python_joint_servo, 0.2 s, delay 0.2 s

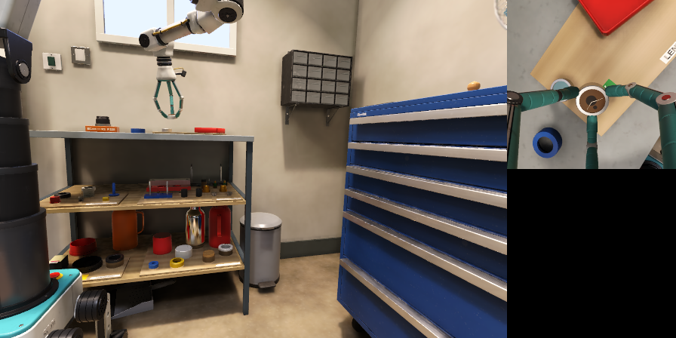R joints 77 80 -94 136 60 -77 -119, 465 -362 935, 25 -9 -96, -97 0 -25, 40, tips 0 -25 198, 23 14 199, -22 14 199. Torso joints 409. Base. Camera -746 -520 849, 98 -18 -13, -18 -98 3
arm.servo_j([1.340, 1.393, -1.634, 2.367, 1.048, -1.337, -2.073])
arm.gripper.move(0.040)
arm.move_thumb(0.000, -0.025, 0.198)
arm.move_index(0.023, 0.014, 0.199)
arm.move_middle(-0.022, 0.014, 0.199)
torso.move(0.409)
base.move(0.000, 0.000, 0.000)

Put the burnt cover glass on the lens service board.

arm.servo_j([1.327, 1.365, -1.631, 2.131, 1.341, -1.339, -2.329])
arm.gripper.move(0.025)
arm.move_thumb(0.000, -0.007, 0.193)
arm.move_index(-0.003, -0.001, 0.189)
arm.move_middle(0.004, -0.001, 0.190)
